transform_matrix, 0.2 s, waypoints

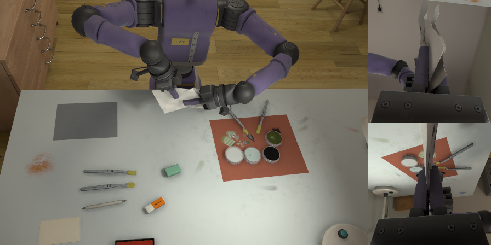R 371 -61 181, 8 42 -91, -98 17 0, 2. L 379 -22 156, -16 -89 -42, 98 -17 0, 3. Camera 983 -156 958, -54 12 -83, 8 99 9
right matrix: -0.158 -0.985 0.075 0.371 -0.892 0.175 0.417 -0.061 -0.424 -0.002 -0.906 0.181; gripper: 0.002
left matrix: 0.072 0.985 -0.159 0.379 0.412 -0.174 -0.895 -0.022 -0.908 0.000 -0.418 0.156; gripper: 0.003

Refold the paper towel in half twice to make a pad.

right matrix: -0.157 -0.985 0.075 0.371 -0.892 0.174 0.417 -0.061 -0.424 -0.002 -0.906 0.181
left matrix: 0.073 0.985 -0.158 0.380 0.414 -0.174 -0.894 -0.015 -0.907 -0.001 -0.420 0.142; gripper: 0.007
